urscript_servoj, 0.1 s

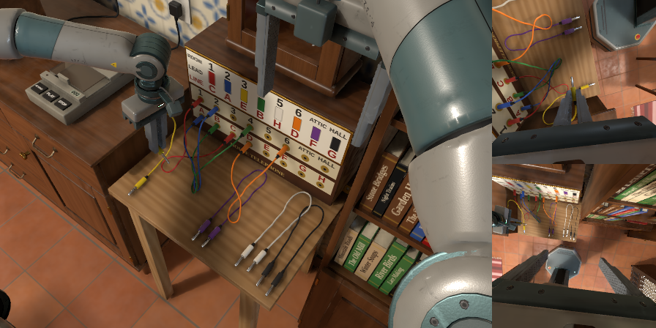R joints 143 13 -104 66 -42 110 -128, 529 -60 550, 0 0 -100, 6 -100 0, 128. L joints 118 51 -117 109 -76 85 -41, 555 326 155, -5 7 -100, -100 7 5, 11. Torso joints 523. Base. Camera 183 -230 917, 48 37 -79, 64 -77 3
servoj([2.4961, 0.2215, -1.8132, 1.1513, -0.7331, 1.9201, -2.2283]) # right
rq_move(0) # right
servoj([2.0579, 0.8856, -2.0358, 1.9003, -1.3184, 1.4910, -0.7200]) # left
rq_move(233) # left
set_torso([0.523])
set_base([0.000, 0.000, 0.0000])

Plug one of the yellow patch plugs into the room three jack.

servoj([2.0877, 0.8551, -2.0293, 1.9305, -1.4046, 1.3949, -0.1530]) # left
rq_move(254) # left
set_base([0.000, 0.000, -0.0002])
